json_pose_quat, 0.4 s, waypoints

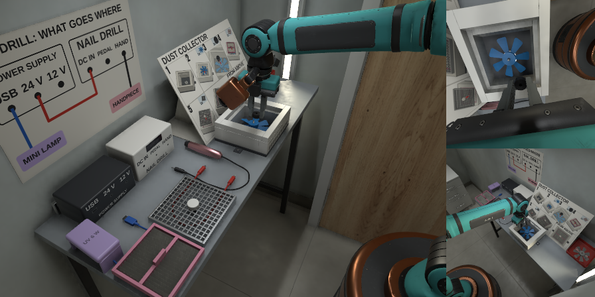R 656 -229 109, 0 1 -100, -98 17 0, 23. Camera 564 585 621, 18 -76 -63, -97 -23 -1
{"arm": {"position": [0.656, -0.229, 0.109], "rotation": [0.001, -0.643, 0.766, 0.004], "gripper": 0.023}}

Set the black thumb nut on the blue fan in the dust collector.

{"arm": {"position": [0.668, -0.271, 0.088], "rotation": [0.000, -0.755, 0.656, 0.000], "gripper": 0.000}}
